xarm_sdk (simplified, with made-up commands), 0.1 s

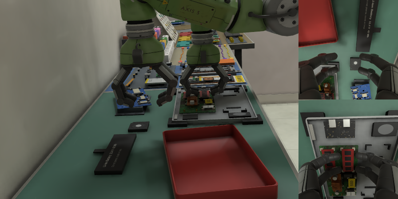R 393 7 15, 0 0 -100, -100 1 0, 32, tips 18 -24 131, 18 24 131, -18 24 131, -18 -24 131. L 527 267 77, 1 -1 -100, 100 -1 1, 48, tips 18 32 132, 18 -32 131, -18 -32 131, -18 32 131. Base. Camera 419 1044 324, 12 -95 -29, -99 -10 -8
right.set_servo_cartesian([392.9, 7.4, 15.2, 180.0, -0.2, -90.5])
right.set_gripper_position(214)
right.move_thumb(18.4, -23.8, 130.6)
right.move_index(18.4, 23.9, 130.8)
right.move_middle(-18.4, 23.9, 130.8)
right.move_ring(-18.4, -23.9, 130.8)
left.set_servo_cartesian([526.9, 267.2, 77.1, 179.7, 0.3, 89.3])
left.set_gripper_position(324)
left.move_thumb(18.4, 32.1, 131.6)
left.move_index(18.4, -32.0, 131.0)
left.move_middle(-18.4, -31.7, 130.8)
left.move_ring(-18.4, 32.1, 130.9)
base.move(0.0, 0.0, 0.0)

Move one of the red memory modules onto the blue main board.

right.set_servo_cartesian([393.4, 7.0, 12.5, 180.1, -0.1, -90.5])
right.set_gripper_position(216)
right.move_thumb(18.4, -24.0, 130.7)
right.move_index(18.4, 24.1, 131.0)
right.move_middle(-18.4, 24.1, 131.0)
right.move_ring(-18.4, -24.1, 131.0)
left.set_servo_cartesian([526.8, 267.0, 77.1, 179.8, 0.2, 89.3])
left.set_gripper_position(325)
left.move_thumb(18.4, 31.6, 131.1)
left.move_index(18.4, -32.2, 131.0)
left.move_middle(-18.4, -31.9, 130.9)
left.move_ring(-18.4, 31.9, 131.0)
base.move(0.1, -0.1, 0.0)
